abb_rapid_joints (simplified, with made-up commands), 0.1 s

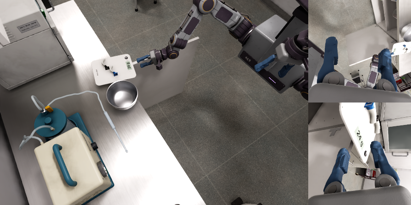R joints 137 31 -3 106 13 46 82, 518 -433 948, 84 -43 -33, 29 -15 94, 37. L joints 158 1 40 42 -41 -115 -60, 349 63 1313, 19 -10 -98, 72 -66 20, 72. Torso joints 417. Base. Camera 864 120 1825, -27 -33 -91, -80 60 2
T_ROB_R: MoveAbsJ [136.8,30.8,-3.1,106.4,12.6,46.5,81.6], v10, fine, tool0;
T_ROB_R: g_MoveTo 37.0;
T_ROB_L: MoveAbsJ [158.2,0.7,39.5,41.7,-41.1,-114.7,-59.6], v10, fine, tool0;
T_ROB_L: g_MoveTo 72.0;
Set_torso [416.5];
Set_base [0.0,0.0,0.0];

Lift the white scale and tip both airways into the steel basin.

T_ROB_R: MoveAbsJ [130.3,30.2,-3.3,103.9,8.0,56.0,80.9], v300, fine, tool0;
